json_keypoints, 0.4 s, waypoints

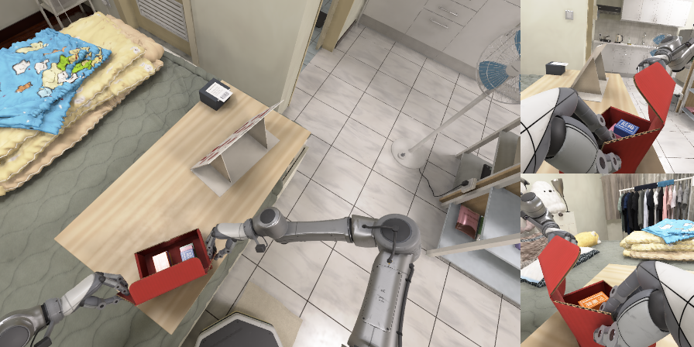R 515 -125 285, -33 60 -72, 78 61 15, 0, tips 17 40 134, 24 54 134, 6 55 135, -11 55 132. L 530 155 288, -40 -55 -73, -70 70 -14, 0, tips 17 -39 134, 24 -53 135, 6 -54 135, -12 -54 132. Base. Camera 397 -134 1140, 33 -28 -90, -45 -88 11
{"right": {"points": [554.7, -197.5, 372.1, 506.8, -131.4, 283.7, 522.4, -119.1, 286.7], "thumb": [16.8, 40.3, 134.2], "index": [23.7, 54.5, 133.7], "middle": [5.8, 55.0, 134.5], "ring": [-10.9, 55.4, 132.2]}, "left": {"points": [579.0, 220.9, 375.3, 523.5, 161.8, 286.2, 537.5, 147.8, 289.1], "thumb": [16.7, -39.4, 134.0], "index": [24.2, -53.1, 134.6], "middle": [6.3, -54.3, 134.7], "ring": [-12.0, -53.7, 131.8]}, "base": [0.0, 0.0, 0.000]}

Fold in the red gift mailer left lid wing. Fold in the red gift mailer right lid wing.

{"right": {"points": [588.1, -171.7, 370.3, 522.9, -119.3, 283.7, 535.9, -104.2, 285.3], "thumb": [17.8, 62.2, 126.2], "index": [23.3, 52.4, 133.5], "middle": [6.4, 50.7, 132.8], "ring": [-10.9, 48.9, 129.1]}, "left": {"points": [610.3, 190.9, 372.1, 539.3, 146.8, 285.4, 550.4, 130.3, 287.0], "thumb": [16.7, -61.4, 125.1], "index": [22.3, -46.5, 131.8], "middle": [6.0, -50.8, 133.5], "ring": [-11.1, -48.5, 129.2]}, "base": [0.0, 0.0, 0.001]}
